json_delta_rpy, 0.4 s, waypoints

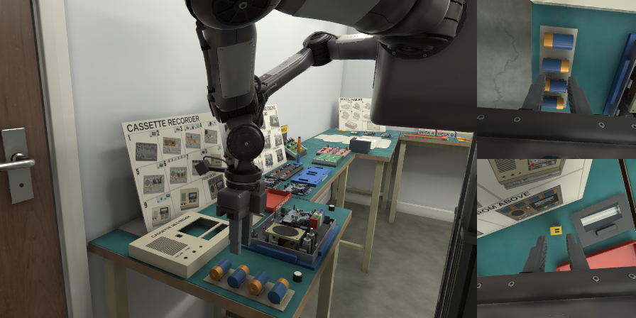R 553 -137 870, 26 -8 -96, -27 -96 0, 27. L 324 251 871, 0 0 -100, -1 -100 0, 30. Base. Camera 63 758 1183, 46 -86 -24, -88 -48 3

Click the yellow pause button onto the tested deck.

{"right": {"position": {"x": 4.5, "y": 0.2, "z": -12.0}, "rotation": {"roll": 0.2, "pitch": -0.1, "yaw": -0.1}, "grip": 0.31}, "left": {"position": {"x": 0.5, "y": 0.4, "z": 0.0}, "rotation": {"roll": -0.1, "pitch": 0.0, "yaw": 0.0}}, "base": {"forward": 0.2, "left": 0.0, "turn_left": 0.0}}
